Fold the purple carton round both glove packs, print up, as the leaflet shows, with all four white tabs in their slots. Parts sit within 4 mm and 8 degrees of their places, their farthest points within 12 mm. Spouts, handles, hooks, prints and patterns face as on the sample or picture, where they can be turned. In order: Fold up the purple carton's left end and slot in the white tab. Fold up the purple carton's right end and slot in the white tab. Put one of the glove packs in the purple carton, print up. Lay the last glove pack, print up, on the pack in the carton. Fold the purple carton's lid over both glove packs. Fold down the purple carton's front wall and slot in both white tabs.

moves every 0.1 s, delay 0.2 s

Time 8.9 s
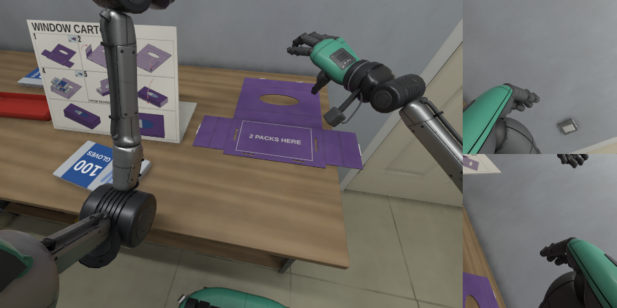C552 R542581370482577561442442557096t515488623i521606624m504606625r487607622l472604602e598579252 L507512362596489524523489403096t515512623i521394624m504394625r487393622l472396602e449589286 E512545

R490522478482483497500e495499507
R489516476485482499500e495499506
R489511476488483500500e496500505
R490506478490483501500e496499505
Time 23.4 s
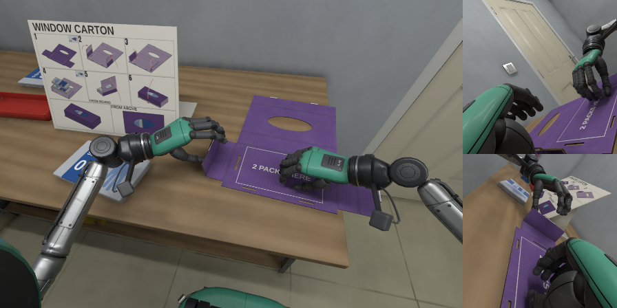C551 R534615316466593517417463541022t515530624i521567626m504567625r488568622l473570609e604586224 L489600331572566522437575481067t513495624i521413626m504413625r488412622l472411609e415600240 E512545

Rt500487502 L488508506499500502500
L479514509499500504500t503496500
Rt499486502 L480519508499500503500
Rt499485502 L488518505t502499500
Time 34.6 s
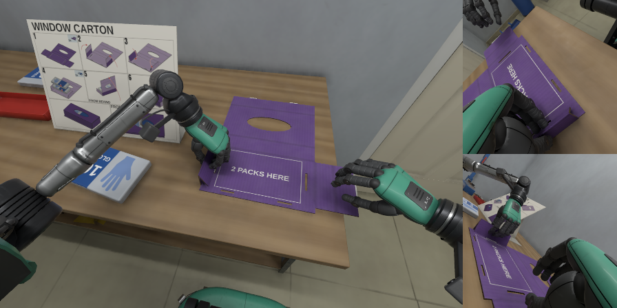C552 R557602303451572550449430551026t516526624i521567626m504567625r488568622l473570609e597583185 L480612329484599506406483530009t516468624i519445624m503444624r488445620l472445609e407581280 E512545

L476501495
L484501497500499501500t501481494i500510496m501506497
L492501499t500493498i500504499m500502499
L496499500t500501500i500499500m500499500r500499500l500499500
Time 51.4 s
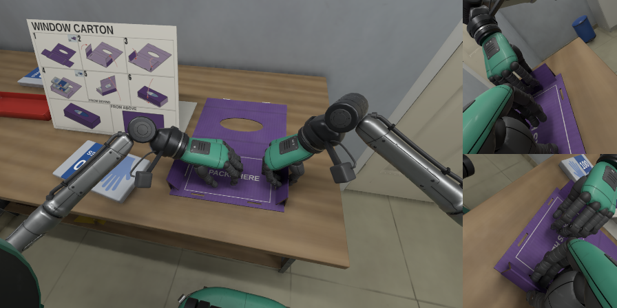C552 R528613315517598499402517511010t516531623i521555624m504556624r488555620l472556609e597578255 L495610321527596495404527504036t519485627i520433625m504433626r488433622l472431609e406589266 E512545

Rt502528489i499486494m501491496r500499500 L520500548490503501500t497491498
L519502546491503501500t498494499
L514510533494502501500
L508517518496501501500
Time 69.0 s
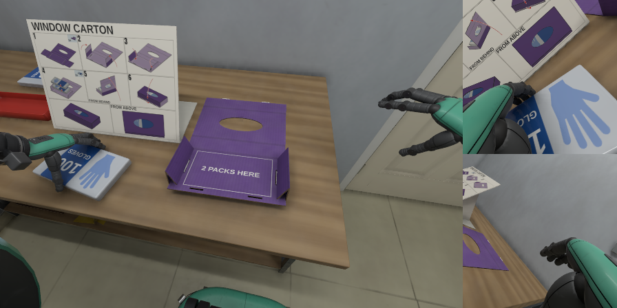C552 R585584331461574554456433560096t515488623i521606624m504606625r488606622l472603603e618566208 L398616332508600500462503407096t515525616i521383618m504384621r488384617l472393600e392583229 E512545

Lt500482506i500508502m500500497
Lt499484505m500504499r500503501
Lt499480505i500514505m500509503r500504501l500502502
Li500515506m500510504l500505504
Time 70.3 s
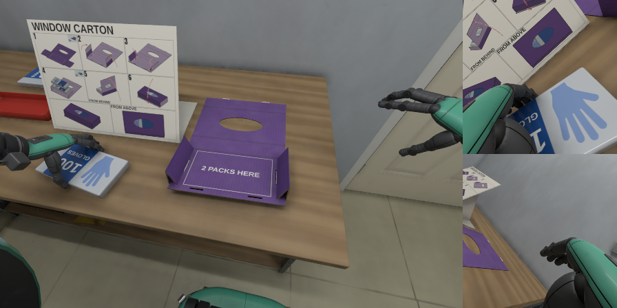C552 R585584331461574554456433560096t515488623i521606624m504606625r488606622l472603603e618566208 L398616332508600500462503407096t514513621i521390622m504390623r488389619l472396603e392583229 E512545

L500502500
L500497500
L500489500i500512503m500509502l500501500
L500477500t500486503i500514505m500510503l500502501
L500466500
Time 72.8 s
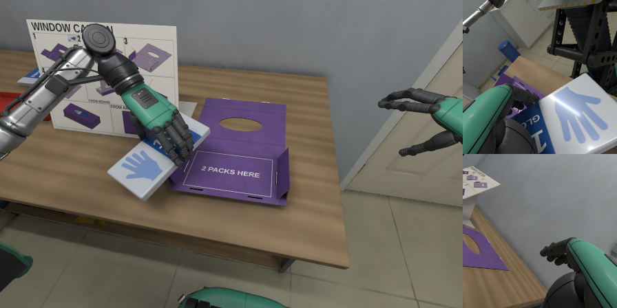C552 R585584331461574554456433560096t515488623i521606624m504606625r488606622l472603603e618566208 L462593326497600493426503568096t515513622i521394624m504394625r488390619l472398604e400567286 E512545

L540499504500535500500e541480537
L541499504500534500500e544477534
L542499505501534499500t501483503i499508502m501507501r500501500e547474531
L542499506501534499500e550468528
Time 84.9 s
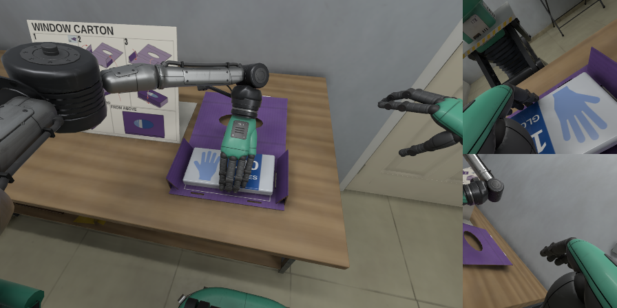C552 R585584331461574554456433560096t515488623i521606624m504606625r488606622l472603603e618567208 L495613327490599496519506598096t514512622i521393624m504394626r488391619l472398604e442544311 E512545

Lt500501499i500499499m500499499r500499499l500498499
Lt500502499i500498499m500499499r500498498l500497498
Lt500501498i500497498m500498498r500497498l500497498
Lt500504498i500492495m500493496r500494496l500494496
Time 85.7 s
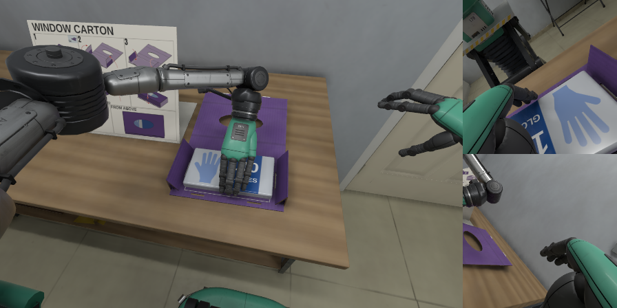C552 R585584331461574554456433560096t515488623i521606624m504606625r488606622l472603603e618567208 L495614327490599496519506598096t516529614i521379615m504380617r487377610l471386595e442544311 E512545

Ll500496496
Li500501501
Lt500499501
hold
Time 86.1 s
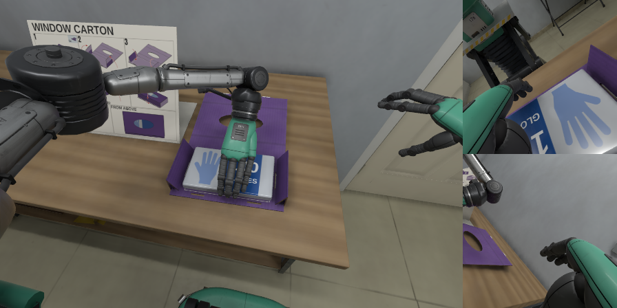C552 R585584331461574554456433560096t515488623i521606624m504606625r488606622l472603603e618567208 L495614327490599496519506598096t515532611i521375611m504375613r487374609l471380589e442544311 E512545

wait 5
L500499500
L500494500
L500487500
L500476500
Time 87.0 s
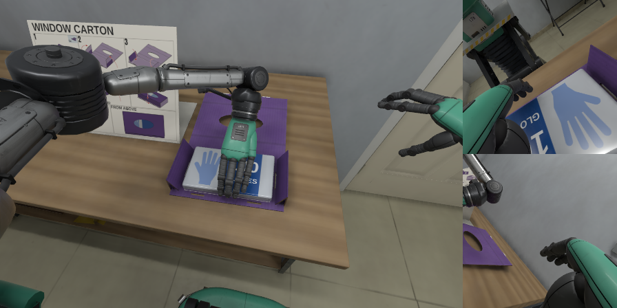C552 R585584331461574554456433560096t515488623i521606624m504606625r488606622l472603603e618567208 L495613327490599496519506598096t516531612i521375612m504375613r487374609l471379588e442543311 E512545

L500467500
L500462500e494481501
L500463500e496481501
L499471500e496486500
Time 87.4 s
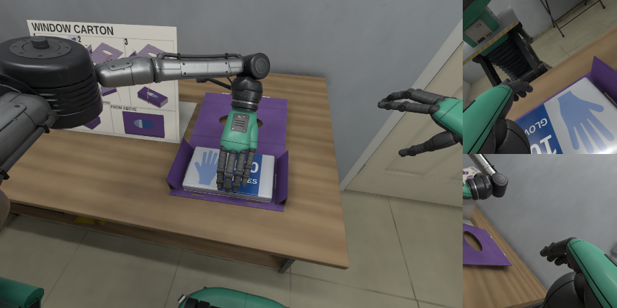C552 R585584331461574554456433560096t515488623i521606624m504606625r488606622l472603603e618567208 L495601327490599496519506598096t516531612i521375612m504375613r487374609l471379588e439538312 E512545

L499481500e498492500
L500491500
hold
hold
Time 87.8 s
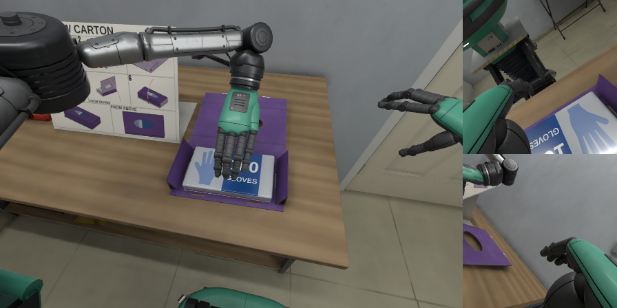C552 R585584331461574554456433560096t515488623i521606624m504606625r488606622l472603603e618567208 L495592327490599496519506598096t516531612i521375612m504375613r487374609l471379588e438534312 E512545

hold
hold
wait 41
L499499501500495499500t500505495i500495495m500495495r500495495l499496495
L499498502500488499500
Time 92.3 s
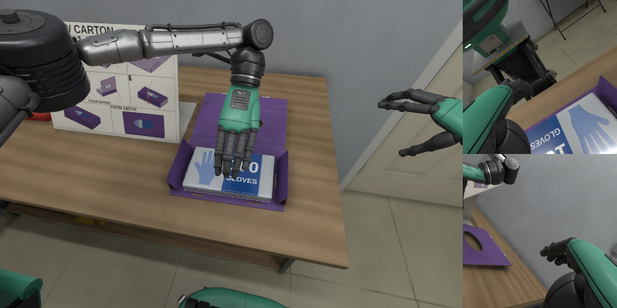C552 R585584331461574554456433560096t515488623i521606624m504606625r488606622l472603603e618567208 L495592327490599496519506598096t516531612i521375612m504375613r487374609l471379588e439534312 E512545

L498497503500477498500
L498495504500468497500e470500495
L497494505500463496500t500501499e463499492
L497494506500462495500e461499490
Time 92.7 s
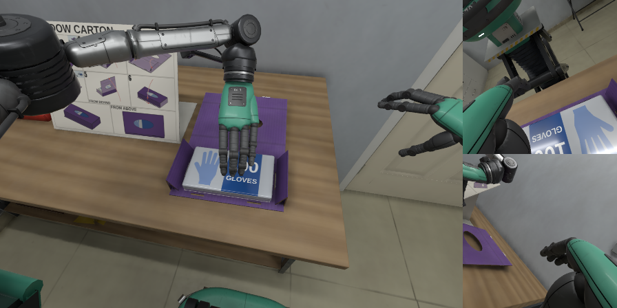C552 R585584331461574554456433560096t515488623i521606624m504606625r488606622l472603603e618566208 L495591328494600494490505599096t515536607i521370607m504370608r487369604l470376585e431534311 E512545

L498494506499461495500e460500487
L499494506499461495500e459501484
L499493506498461494500e460501482
L499493506497462494500e462501480
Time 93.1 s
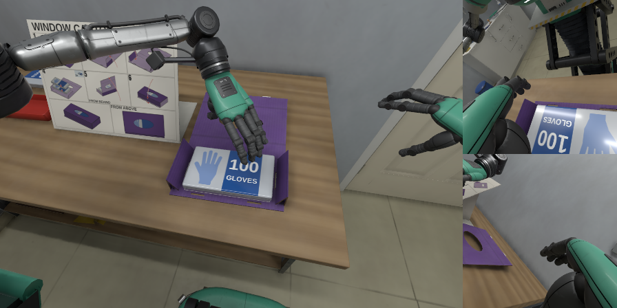C552 R585584331461574554456433560096t515488623i521606624m504606625r488606622l472603603e618566208 L495589330504600493440508580096t515536606i521370607m504370608r487369604l470376585e416534306 E512545

L499492506496462493500e463501477
L499492506496463491500e463501474
L498493506497463489500e465502472
L496494505498464487500e465503468
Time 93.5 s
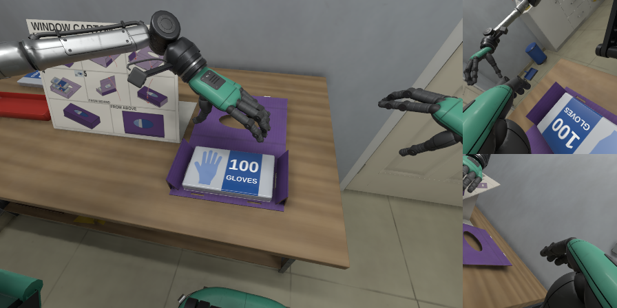C552 R585584331461574554456433560096t515488623i521606624m504606625r488606622l472603603e618566208 L495586333520598494407521531096t515536606i521370607m504370608r487369604l470376585e401534297 E512545

L495493505499465486500e467502466
L493496504500467486500e471502467
L495497503500474488500e479500474
L497497502501483491500
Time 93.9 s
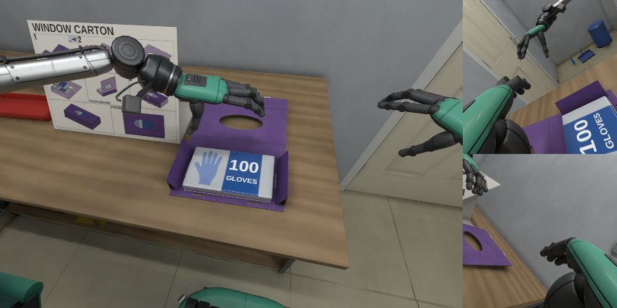C552 R585584331461574554456433560096t515488623i521606624m504606625r488606622l472603603e618566208 L494583335538592507409538485096t515536606i521370607m504370608r487369604l470376585e387535284 E512545

R500499500 L499497502501492495500
hold
hold
hold
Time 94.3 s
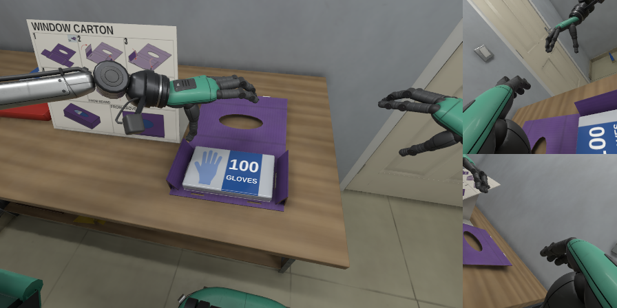C552 R585584331461574554456433560096t515488623i521606624m504606625r488606622l472603603e618566208 L494583336543590512414544475096t515536606i521370607m504370608r487369604l470376585e384535279 E512545

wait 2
E503499
E521492
E552481
E587468
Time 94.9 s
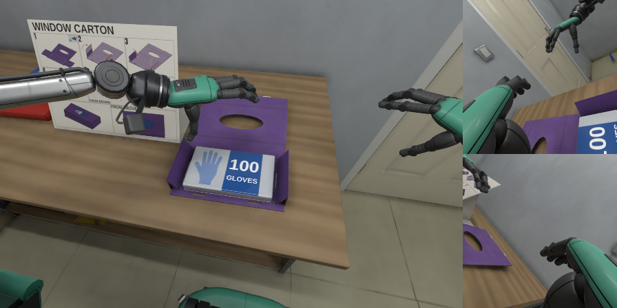C551 R587584329462574555457433561096t515488623i521606624m504606625r488606622l472603603e618566206 L495583336543590511413544477096t515536606i521370607m504370608r487369604l470376585e385535281 E513545

E612459
E619456
E605461
E573473
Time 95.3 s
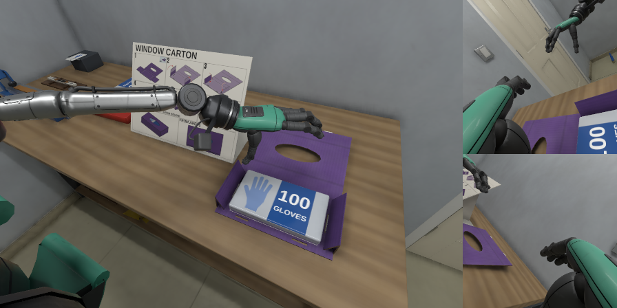C542 R618588287486574565484433573096t515488623i521606624m504606625r488606622l472603603e600570161 L536586328544590494411544512096t515536606i521370607m504370608r487369604l470376585e413538320 E535536

hold
hold
hold
hold
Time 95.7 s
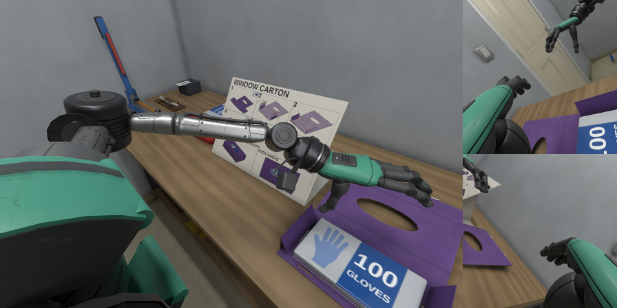C535 R629590255502574567502433574096t515488623i521606624m504606625r488606622l472603603e580572138 L559589315541590483417544533096t515536606i521370607m504370608r487369604l470376585e438541337 E550531

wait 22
B499501499
B498504498
B497507496
B496510494
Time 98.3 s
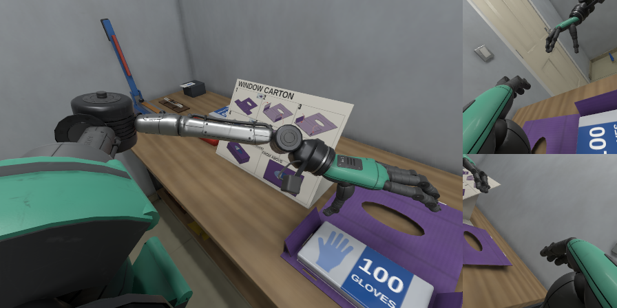C535 R629590254503574567503433574096t515488623i521606624m504606625r488606622l472603603e580572137 L560589315541590483417544534096t515536606i521370607m504370608r487369604l470376585e439541338 E550531

B494512492
B493515491
B492518489
B490521487
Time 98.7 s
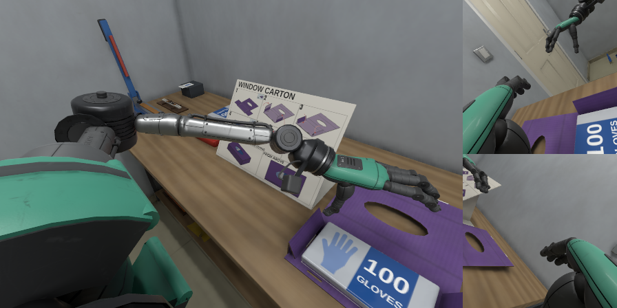C535 R629590254503574567502433574096t515488623i521606624m504606625r488606622l472603603e580572137 L560589315541590483417544534096t515536606i521370607m504370608r487369604l470376585e439541338 E550531

B489523485
B488526483
B487529481
L500500500 B485532480
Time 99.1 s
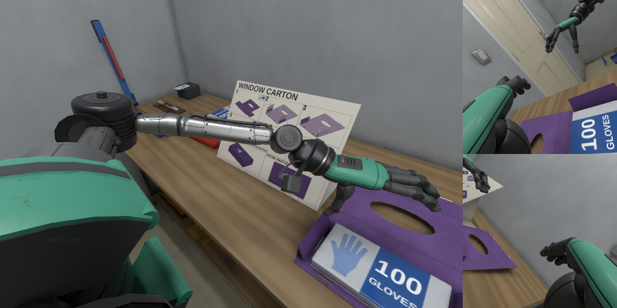C535 R629590254503574567502433574096t515488623i521606624m504606625r488606622l472603603e582572137 L560589315541590483417544534096t515536606i521370607m504370608r487369604l470376585e439541337 E550531

B485534479
B484536477
B483539475
B481541474
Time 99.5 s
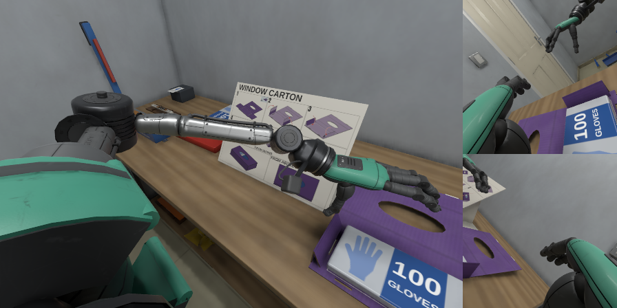C535 R629590254503574567502433574096t515488623i521606624m504606625r488606622l472603603e580572137 L560589315541590483417544534096t515536606i521370607m504370608r487369604l470376585e439541338 E550531

B481543473
B480544472
B479546471
B478548470
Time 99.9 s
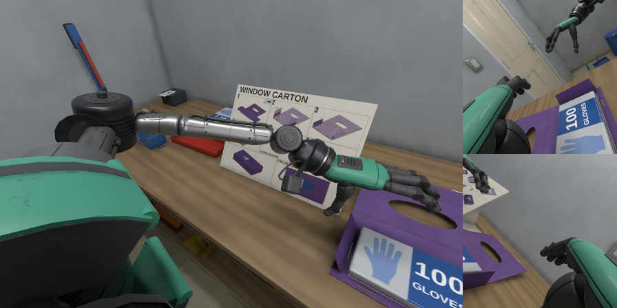C535 R629590254503574567502433574096t515488623i521606624m504606625r488606622l472603603e580572137 L560589315541590483417544534096t515536606i521370607m504370608r487369604l470376585e439541338 E550531

B478550469
B478551468
B477553467
B477554466
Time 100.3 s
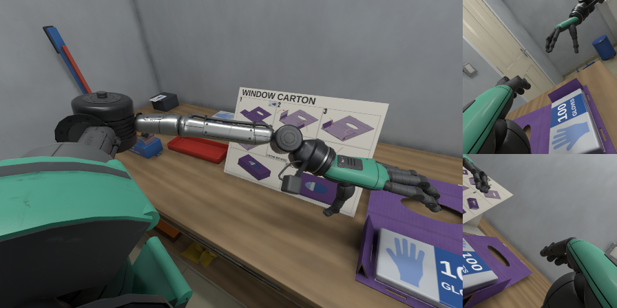C535 R629590254503574567502433574096t515488623i521606624m504606625r488606622l472603603e583572137 L560589315541590483417544534096t515536606i521370607m504370608r487369604l470376585e440541336 E550531

B476555465
B476555465
B475555465
B475556465
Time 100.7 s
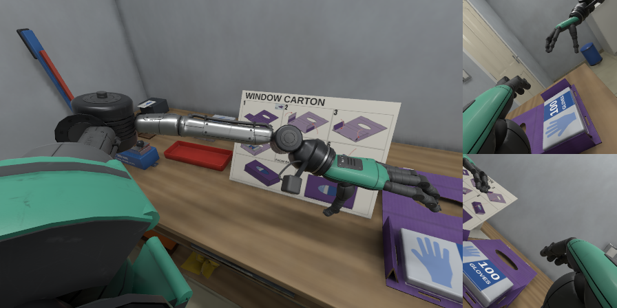C535 R629590254503574567502433574096t515488623i521606624m504606625r488606622l472603603e580572137 L560589315541590483417544534096t515536606i521370607m504370608r487369604l470376585e439541338 E550531

B475556464
B475557464
B475557464
B475557465
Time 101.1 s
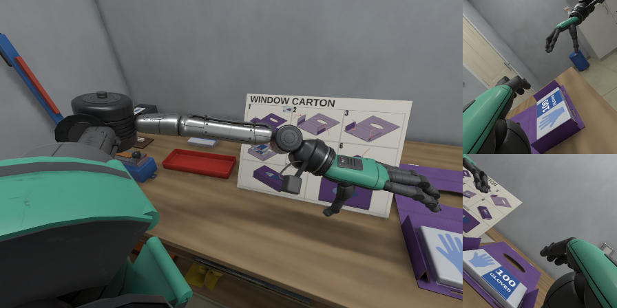C535 R629590254503574567502433574096t515488623i521606624m504606625r488606622l472603603e580572137 L560589315541590483417544534096t515536606i521370607m504370608r487369604l470376585e439541338 E550531

B476556465
B476555465
B476555465
B476554466
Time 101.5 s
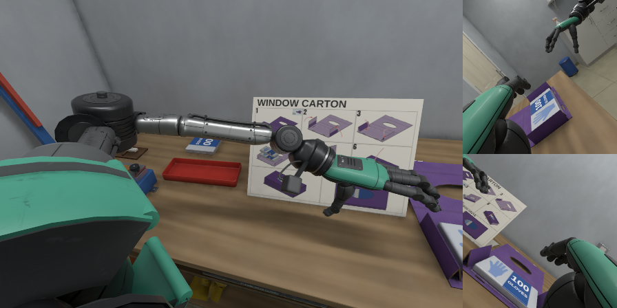C535 R629590254503574567502433574096t515488623i521606624m504606625r488606622l472603603e580572137 L560589315541590483417544534096t515536606i521370607m504370608r487369604l470376585e439541338 E550531

B477553467
B477552467
B478551468
B478549469
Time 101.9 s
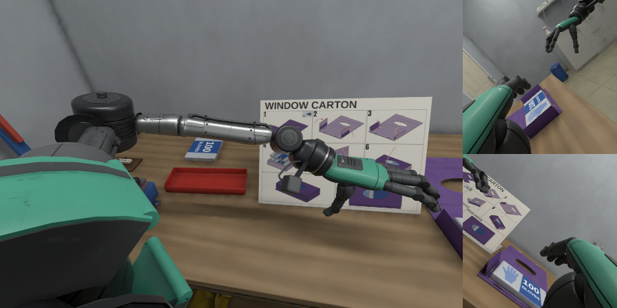C535 R629590254503574567502433574096t515488623i521606624m504606625r488606622l472603603e580572137 L560589315541590483417544534096t515536606i521370607m504370608r487369604l470376585e439541338 E550531

B479547470
B479546471
B480544472
B481542474
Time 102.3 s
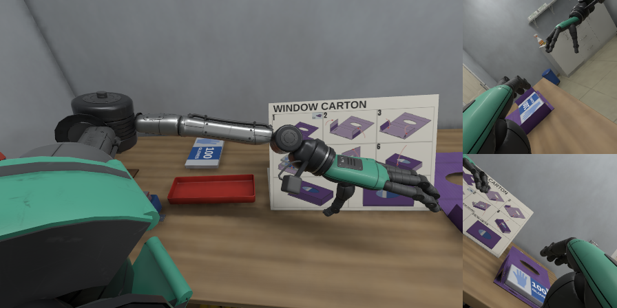C535 R629590254503574567502433574096t515488623i521606624m504606625r488606622l472603603e580572137 L560589315541590483417544534096t515536606i521370607m504370608r487369604l470376585e439541338 E550531

B482540475
B483538476
B484536477
B485533479
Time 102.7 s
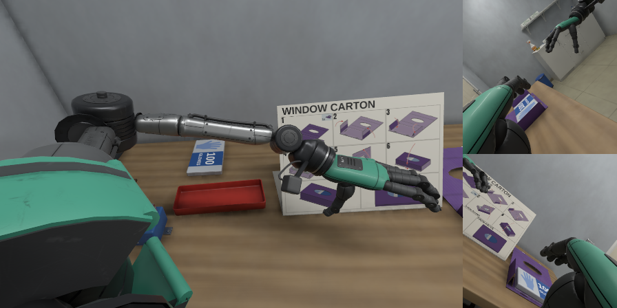C535 R629590254503574567502433574096t515488623i521606624m504606625r488606622l472603603e582572137 L560589315541590483417544534096t515536606i521370607m504370608r487369604l470376585e440541336 E550531

B486531481
B487528482
B489525484
B490522485
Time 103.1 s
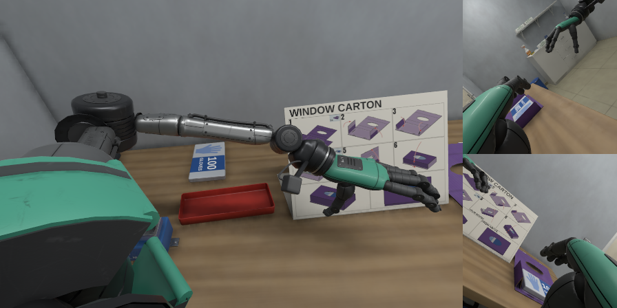C535 R629590254503574567502433574096t515488623i521606624m504606625r488606622l472603603e580572137 L560589315541590483417544534096t515536606i521370607m504370608r487369604l470376585e439541338 E550531

B491520487
B492517489
B493514492
B495511493
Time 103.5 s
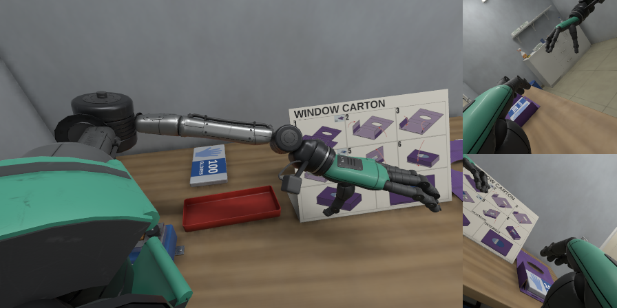C535 R629590254503574567502433574096t515488623i521606624m504606625r488606622l472603603e581572137 L560589315541590483417544534096t515536606i521370607m504370608r487369604l470376585e440541337 E550531

B496509495
B498506496
hold
hold
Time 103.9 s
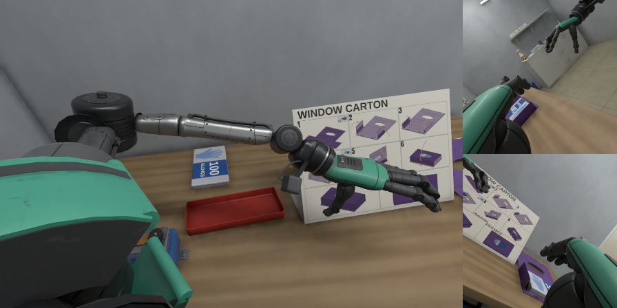C535 R629590254503574567502433574096t515488623i521606624m504606625r488606622l472603603e580572137 L560589315541590483417544534096t515536606i521370607m504370608r487369604l470376585e439541338 E550531

hold
hold
hold
hold
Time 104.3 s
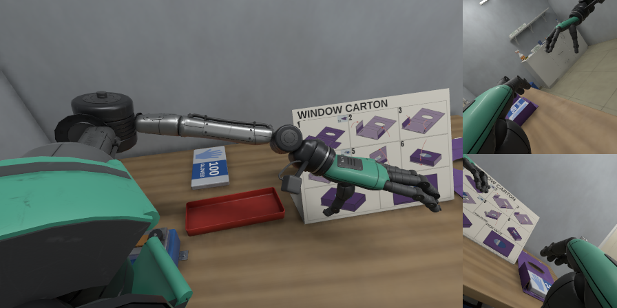C535 R629590254503574567502433574096t515488623i521606624m504606625r488606622l472603603e580572137 L560589315541590483417544534096t515536606i521370607m504370608r487369604l470376585e439541338 E550531

hold
hold
hold
hold
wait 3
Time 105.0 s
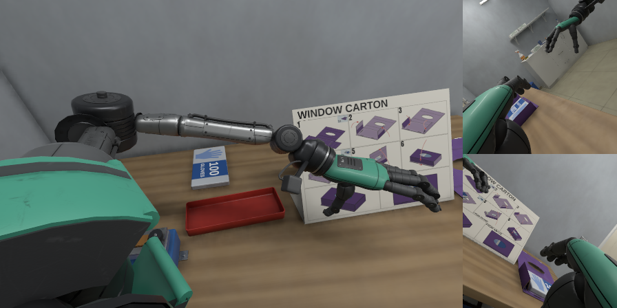C535 R629590254503574567502433574096t515488623i521606624m504606625r488606622l472603603e580572137 L560589315541590483417544534096t515536606i521370607m504370608r487369604l470376585e439541338 E550531

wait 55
L491499503
L479499507501499502500
L461499512501498503500
L448498516501497504500
L440498520501497505500
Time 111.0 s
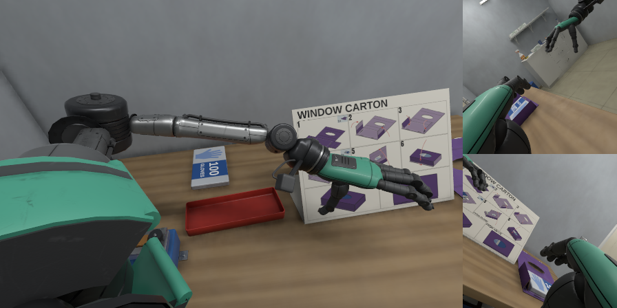C535 R629590254503574567502433574096t515488623i521606624m504606625r488606622l472603603e579572137 L554589317540590484416543534096t515536606i521370607m504370608r487369604l470376585e431541334 E550531

L438499521502497505500
L440501525501496506500
L442502529501496506500e463501464
L445504534500495506500e473504469
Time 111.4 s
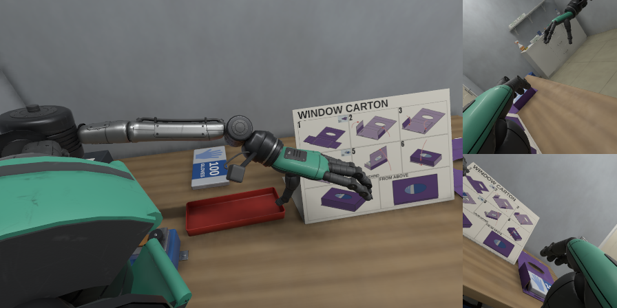C535 R629590254503574567502433574096t515488623i521606624m504606625r488606622l472603603e580572137 L528588326534593489412536529096t515536606i521370607m504370608r487369604l470376585e411540321 E550531

L448506538500494507500
L452509543500494507500
L455511546500493507500
L458512549500493507500
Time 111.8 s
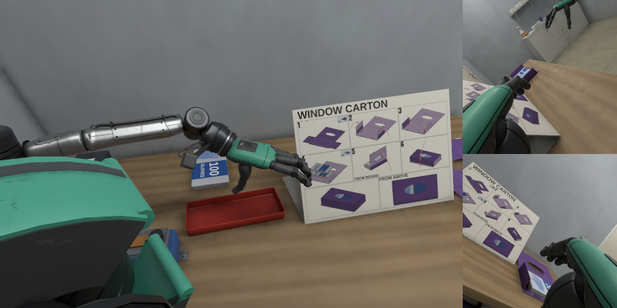C535 R629590254503574567502433574096t515488623i521606624m504606625r488606622l472603603e580572137 L507591342527596491407529522096t515536606i521370607m504370608r487369604l470376585e402541310 E550531

L460512550500493508500
L462513551499492508500
L464514551499492507500
L466514551500492507500
